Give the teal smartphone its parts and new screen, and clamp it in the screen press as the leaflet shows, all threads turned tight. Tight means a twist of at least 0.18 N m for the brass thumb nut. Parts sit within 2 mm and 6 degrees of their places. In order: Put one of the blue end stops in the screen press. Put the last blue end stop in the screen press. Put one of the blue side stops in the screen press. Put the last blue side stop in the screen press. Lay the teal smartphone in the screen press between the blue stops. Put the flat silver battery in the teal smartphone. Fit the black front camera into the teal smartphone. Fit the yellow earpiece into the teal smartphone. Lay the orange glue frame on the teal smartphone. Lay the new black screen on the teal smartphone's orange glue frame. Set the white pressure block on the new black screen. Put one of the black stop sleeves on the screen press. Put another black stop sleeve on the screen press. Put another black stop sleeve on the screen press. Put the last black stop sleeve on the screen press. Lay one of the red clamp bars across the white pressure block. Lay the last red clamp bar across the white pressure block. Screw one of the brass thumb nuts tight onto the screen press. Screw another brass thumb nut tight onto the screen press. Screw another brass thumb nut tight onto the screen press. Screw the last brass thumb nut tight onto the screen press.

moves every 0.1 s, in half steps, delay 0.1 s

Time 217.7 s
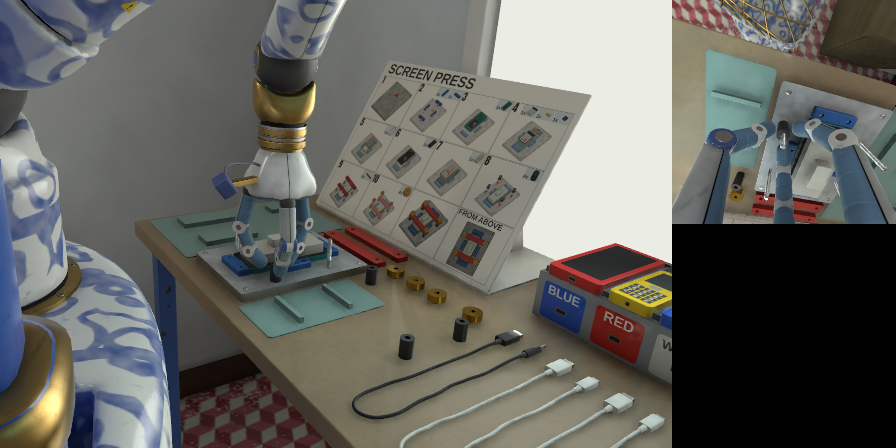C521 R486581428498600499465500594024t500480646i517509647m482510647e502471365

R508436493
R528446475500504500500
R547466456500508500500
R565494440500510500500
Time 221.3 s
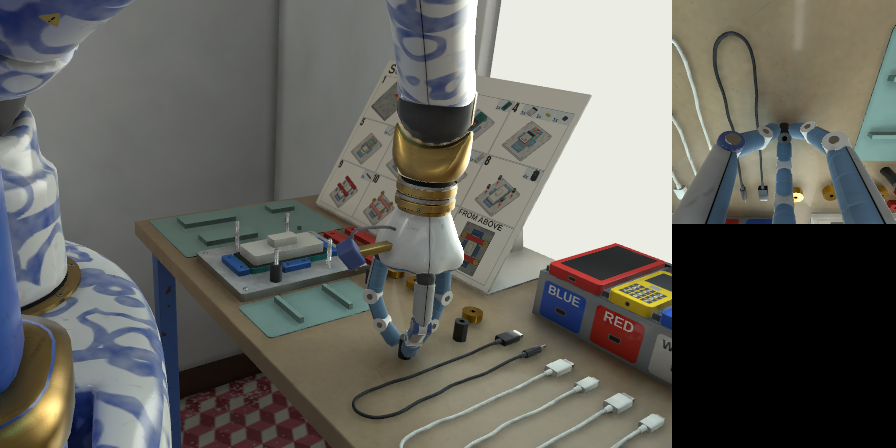C521 R525586392500600501489499599013t500487647i512508648m487508648e500476330

R498498501t500504497
R497480503t500504498m505497497
R491464511
R467462535
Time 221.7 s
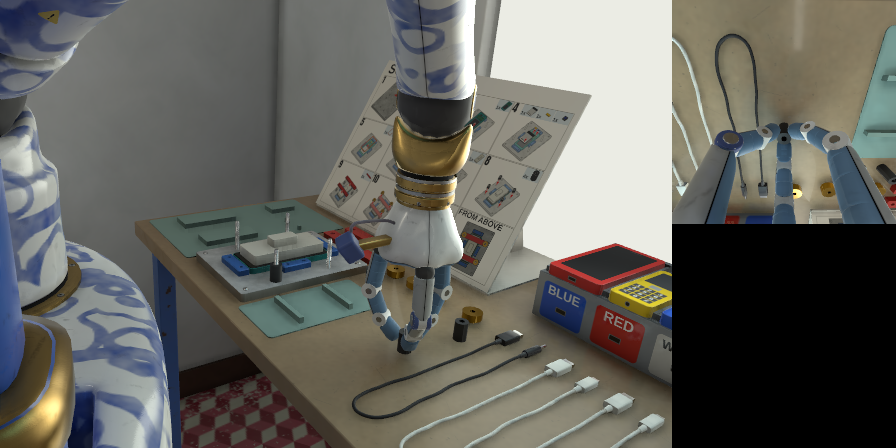C521 R525584392500600501490499599012t500486646i512507646m488507647e500475330

R442468562
R429472576
R425476582500500500500
R423480582
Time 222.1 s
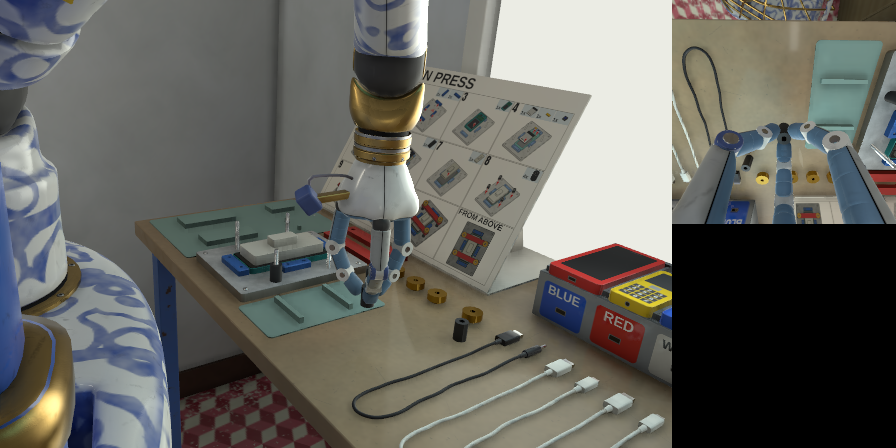C521 R513577405500600500490500599012t500486646i512507646m488507647e498469338

R423480582
R421480583
R423478582
R423478582
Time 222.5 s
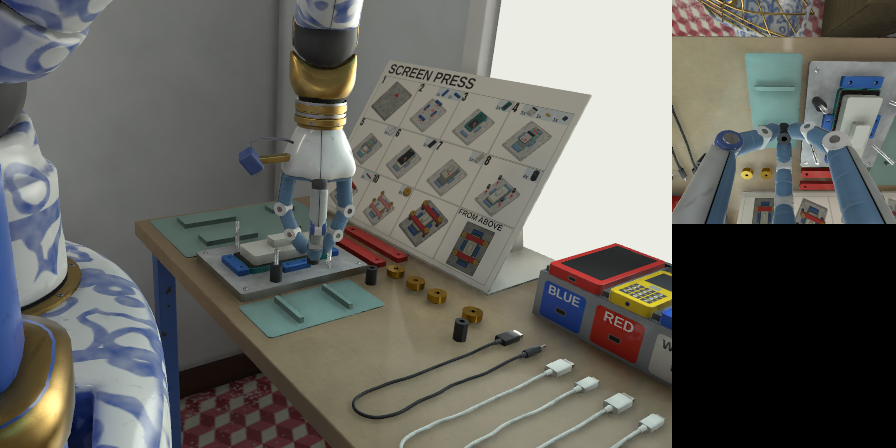C521 R496573423500600500490500599012t500486646i512507646m488507647e498465353

R423478582500502500500e494500575
R423480582
R425482582
R432490573
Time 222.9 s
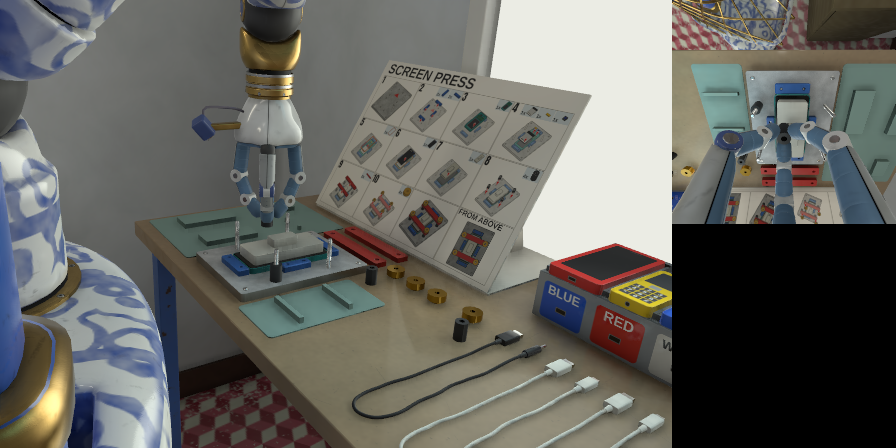C521 R479568441501600500491500600012t500486646i512507646m488507647e496464370

R443502559
R465516536
R488524514
R499518502
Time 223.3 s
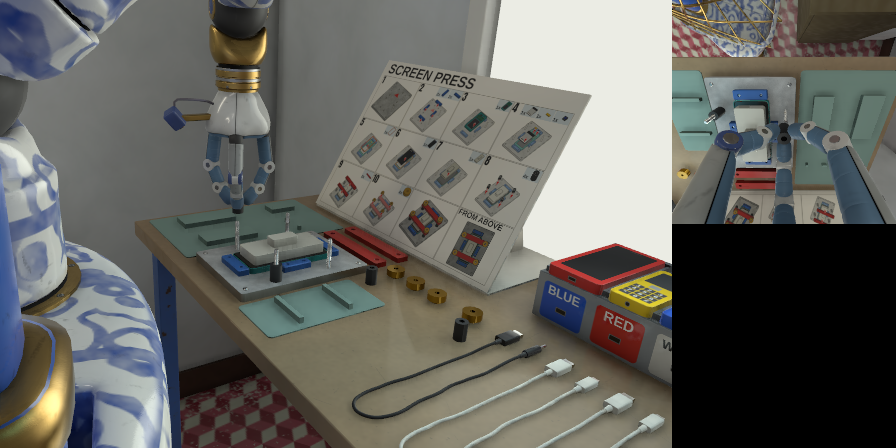C521 R469570452500600500491500600012t500486646i512507646m488507647e493466384

hold
hold
hold
hold
hold
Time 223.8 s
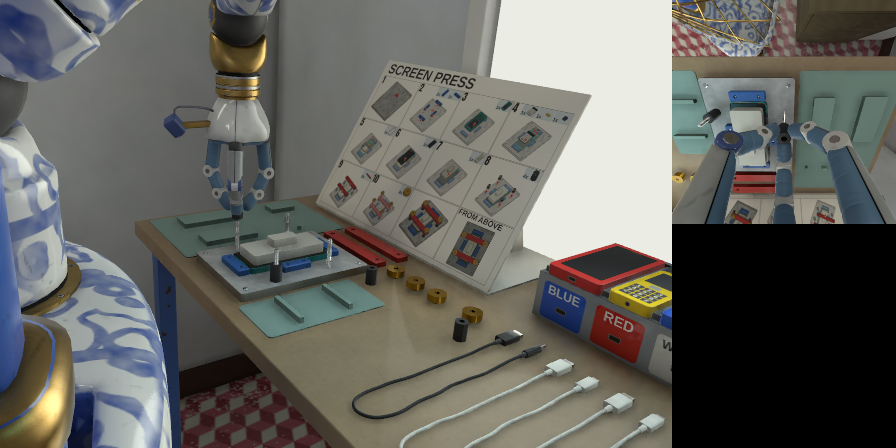C521 R469571452500600500491500600012t500486646i512507646m488507647e493467385

hold
R500502500501500502500
R500504500
R500506500
R500510500
R500520500
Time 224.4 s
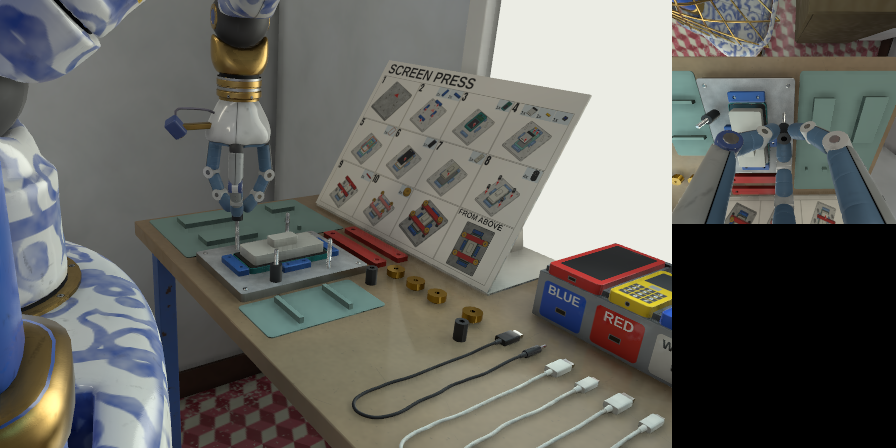C521 R469572452499600500491500600012t500486646i512507646m488507647e494468385

R500530500
R500538500
R500540500
R500532500
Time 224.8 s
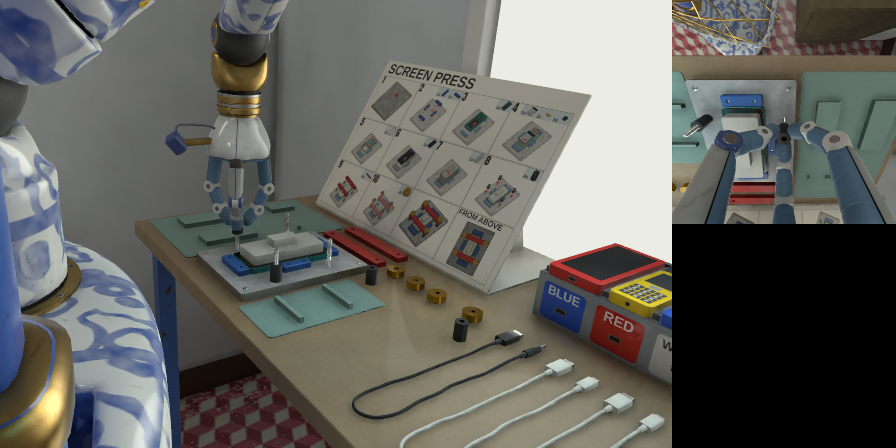C521 R469578452499600500490500600012t500486646i512507646m488507647e495471388

R498522501
R500510500
hold
hold
